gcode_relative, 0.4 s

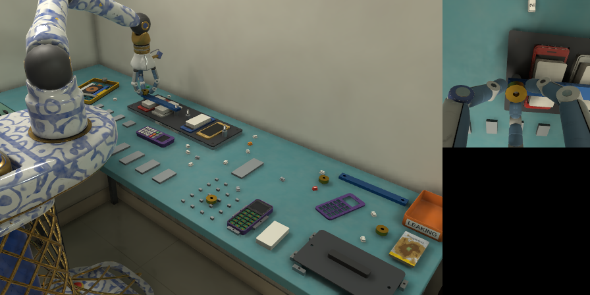R 549 227 864, 0 0 -100, -44 -90 1, 29, tips 0 -22 146, 19 12 147, -20 10 147. Base. Camera -449 -952 1516, 67 54 -51, 63 -77 2

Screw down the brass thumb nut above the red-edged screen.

G91 G1 X-0.3 Y0.1 Z0.1 A0.0 B0.4 C50.0 S35.0
M100 (thumb) 0.0 -1.8 -0.9
M100 (index) 2.3 0.5 -1.0
M100 (middle) -2.0 1.0 -1.0
